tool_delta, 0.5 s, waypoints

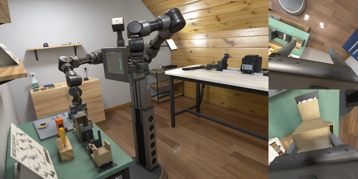R -439 534 1238, 0 100 1, 85 -1 53, 84. L 6 246 952, 0 100 0, 67 0 -74, 110. Base. Camera 1527, -2 27 96, 100 9 0

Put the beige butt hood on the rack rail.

R500501509500500500488 L501500500500500500500 B500500500
